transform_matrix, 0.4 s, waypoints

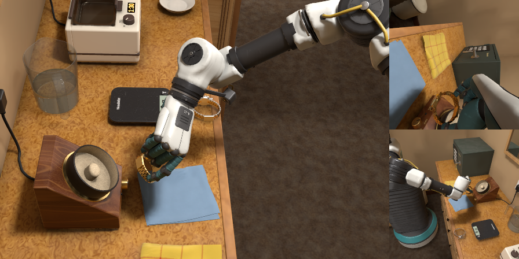R 546 -359 126, 63 9 -77, -15 99 0, 36, tips 14 12 124, 15 81 125, 6 44 64, -10 41 57, -21 40 52. Camera 540 274 917, -8 -67 -74, -100 5 7
matrix: -0.764 -0.149 0.628 0.546 -0.115 0.989 0.094 -0.359 -0.635 -0.001 -0.772 0.126; gripper: 0.036; thumb: 0.014 0.012 0.124; index: 0.015 0.081 0.125; middle: 0.006 0.044 0.064; ring: -0.010 0.041 0.057; little: -0.021 0.040 0.052

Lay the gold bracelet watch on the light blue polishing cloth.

matrix: -0.734 -0.289 0.615 0.482 -0.223 0.957 0.185 -0.368 -0.642 -0.001 -0.767 0.075; gripper: 0.021; thumb: 0.016 0.027 0.122; index: 0.017 0.065 0.123; middle: 0.006 0.045 0.063; ring: -0.010 0.043 0.055; little: -0.021 0.041 0.051
